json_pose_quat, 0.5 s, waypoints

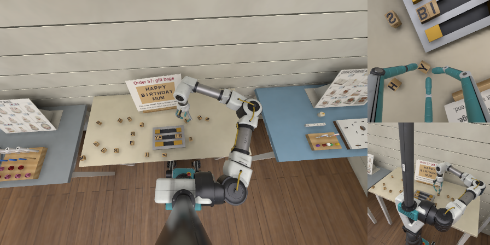R 493 -2 48, -5 -5 -100, 74 67 -7, 32, tips 0 -37 199, 13 8 200, -13 7 200. Base. Camera 118 -5 918, 36 1 -93, 1 -100 0
{"arm": {"position": [0.493, -0.002, 0.048], "rotation": [0.015, -0.406, -0.913, 0.032], "gripper": 0.032, "thumb": [0.000, -0.037, 0.199], "index": [0.013, 0.008, 0.200], "middle": [-0.013, 0.007, 0.200]}, "base": [0.000, 0.000, 0.000]}

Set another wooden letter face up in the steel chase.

{"arm": {"position": [0.493, -0.004, 0.023], "gripper": 0.033, "middle": [-0.014, 0.007, 0.200]}}
